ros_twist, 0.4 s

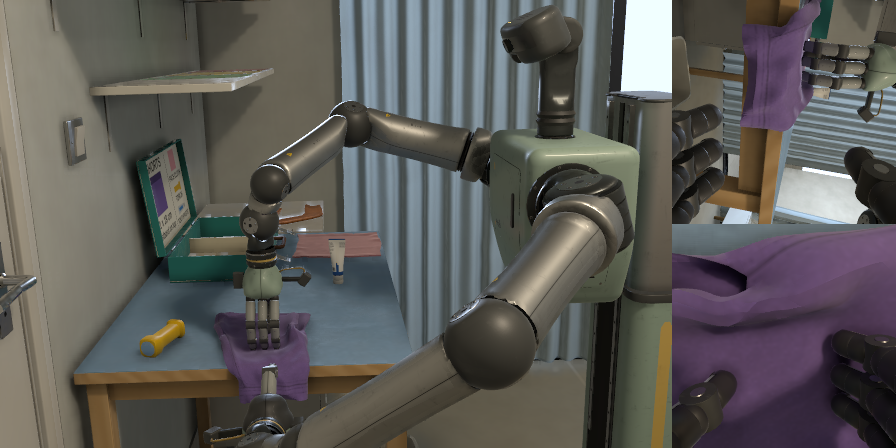R 591 -85 801, 0 1 -100, -2 100 1, 59, tips 0 -40 145, 23 38 146, 0 37 146, -23 38 147. L 553 179 794, 1 -99 -13, 4 -13 99, 78, tips 0 48 145, 23 -47 147, 0 -47 146, -23 -47 147. Base. Camera 439 1238 1352, 0 -97 -24, -100 0 -3

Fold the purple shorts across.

right_twist: {linear: {x: 0.000, y: 0.000, z: 0.000}, angular: {x: 0.00, y: 0.00, z: 0.00}}
right_gripper: {position: 0.059}
right_thumb: {thumb_x: 0.000, thumb_y: 0.000, thumb_z: 0.000}
right_index: {index_x: 0.000, index_y: -0.001, index_z: 0.003}
right_middle: {middle_x: 0.000, middle_y: 0.003, middle_z: 0.000}
right_ring: {ring_x: 0.000, ring_y: 0.000, ring_z: 0.000}
left_twist: {linear: {x: 0.007, y: -0.003, z: -0.010}, angular: {x: -0.08, y: -0.09, z: -0.02}}
left_gripper: {position: 0.079}
left_thumb: {thumb_x: 0.000, thumb_y: 0.000, thumb_z: 0.000}
left_index: {index_x: 0.000, index_y: 0.000, index_z: 0.000}
left_middle: {middle_x: 0.000, middle_y: 0.000, middle_z: 0.000}
left_ring: {ring_x: 0.000, ring_y: 0.000, ring_z: 0.000}
cmd_vel: {linear: {x: 0.000, y: 0.000}, angular: {z: 0.000}}
